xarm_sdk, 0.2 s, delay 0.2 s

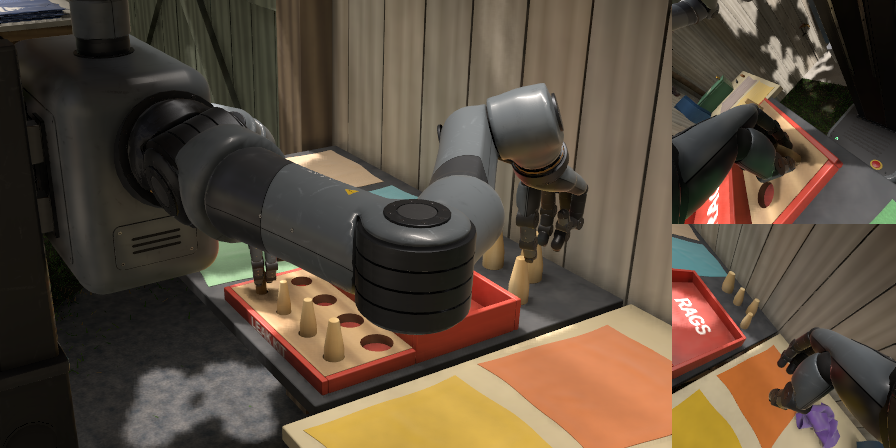R 517 -259 235, 0 0 -100, 94 35 0, 34, tips 17 21 124, 26 72 125, 6 72 125, -13 40 67. L 322 169 57, -1 -9 -100, 26 96 -9, 7, tips 16 -33 124, 25 -59 125, 6 -54 124, -14 -43 56. Base. Camera -249 -1027 722, 47 79 -40, 86 -51 0
right.set_servo_cartesian([517.3, -258.8, 235.4, 179.9, -0.1, 110.2])
right.set_gripper_position(305)
right.move_thumb(17.1, 21.1, 123.6)
right.move_index(25.8, 72.1, 124.7)
right.move_middle(5.6, 72.0, 124.8)
right.move_ring(-13.1, 40.2, 66.6)
left.set_servo_cartesian([322.5, 169.1, 56.8, -174.8, 1.1, 164.9])
left.set_gripper_position(65)
left.move_thumb(16.5, -32.9, 123.7)
left.move_index(24.6, -59.5, 125.0)
left.move_middle(5.6, -54.0, 124.3)
left.move_ring(-13.5, -42.6, 56.1)
base.move(0.0, 0.0, 0.0)

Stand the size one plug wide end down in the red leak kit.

right.move_thumb(16.3, 20.5, 123.5)
right.move_index(25.9, 72.1, 124.6)
right.move_ring(-13.3, 40.2, 66.7)
left.set_servo_cartesian([323.5, 169.9, 49.1, -174.8, 1.1, 164.9])
left.set_gripper_position(0)
left.move_thumb(19.0, -44.0, 120.6)
left.move_index(23.6, -49.6, 121.4)
left.move_middle(5.6, -53.0, 123.6)
left.move_ring(-13.4, -42.6, 56.0)
